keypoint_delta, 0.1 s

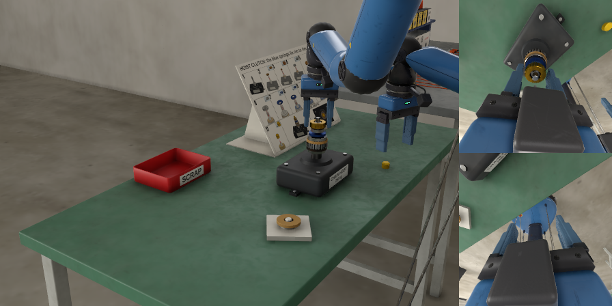R 400 493 1280, 0 100 0, 85 1 52, 80. L 228 479 1405, 0 100 0, 99 0 -14, 48. Base. Camera 650, -1 37 93, 100 1 0

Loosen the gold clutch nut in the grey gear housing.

L500500500489499470512500529 B500500500
